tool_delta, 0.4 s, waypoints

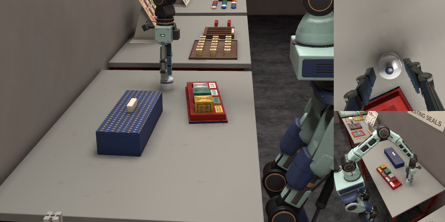R -18 550 1871, -1 100 0, 23 0 97, 60. Base. Camera 614, -1 35 94, 100 3 0

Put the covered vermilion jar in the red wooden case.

R500500513500500500501 B500500500
